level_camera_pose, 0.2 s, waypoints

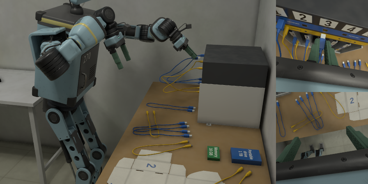R -67 417 1330, 38 92 -9, -24 0 -97, 110. L 286 481 1622, 69 70 -16, -24 1 -97, 13. Base. Camera 1632, -1 39 92, 100 2 0
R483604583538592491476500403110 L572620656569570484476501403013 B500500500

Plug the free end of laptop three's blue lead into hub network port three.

R484604583 L574624654569571484476500403000
